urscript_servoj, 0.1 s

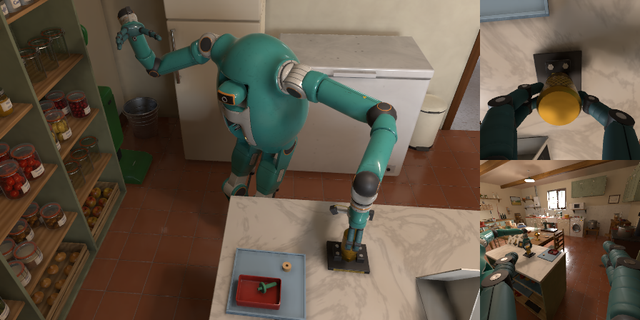R joints 42 55 32 118 -60 76 -104, 383 -231 513, 34 94 -7, 94 -34 1, 126, tips 0 -75 146, 12 74 147, -12 74 147. L joints -23 84 26 80 -91 82 -167, 254 690 99, 0 0 -100, -84 -54 0, 48, tips 0 33 145, 12 -32 147, -12 -32 147. Torso joints 470. Base. Camera 1023 1030 1047, -52 -58 -63, -74 68 -2
servoj([0.7265, 0.9632, 0.5574, 2.0545, -1.0558, 1.3245, -1.8218]) # right
rq_move(0) # right
set_thumb([0.000, -0.075, 0.146]) # right
set_index([0.012, 0.074, 0.147]) # right
set_middle([-0.012, 0.074, 0.147]) # right
servoj([-0.4016, 1.4714, 0.4554, 1.3925, -1.5839, 1.4397, -2.9090]) # left
rq_move(158) # left
set_thumb([0.000, 0.033, 0.145]) # left
set_index([0.012, -0.032, 0.147]) # left
set_middle([-0.012, -0.032, 0.147]) # left
set_torso([0.470])
set_base([0.000, 0.000, 0.0000])

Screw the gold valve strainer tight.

servoj([0.7297, 0.9662, 0.5588, 2.0560, -1.0547, 1.3235, -1.8190]) # right
servoj([-0.3969, 1.4697, 0.4591, 1.3897, -1.5878, 1.4492, -2.7790]) # left
rq_move(155) # left
set_thumb([0.000, 0.035, 0.145]) # left
set_index([0.012, -0.033, 0.147]) # left
set_middle([-0.012, -0.034, 0.147]) # left
set_base([0.000, 0.000, -0.0001])
